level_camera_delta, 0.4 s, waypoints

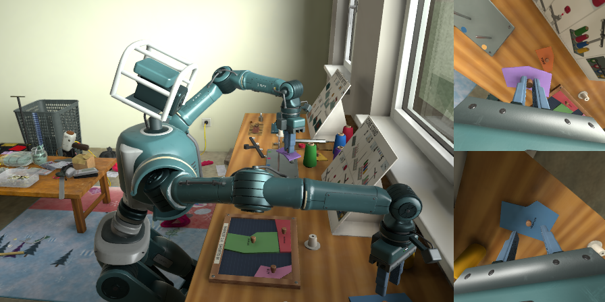R 348 599 679, 0 100 0, -78 0 -63, 46. L 209 494 1247, 0 100 0, 41 0 -91, 13. Base. Camera 676, -1 37 93, 100 2 0

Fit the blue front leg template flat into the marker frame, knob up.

R501505499500500500500 L500500500500500500487 B500500500
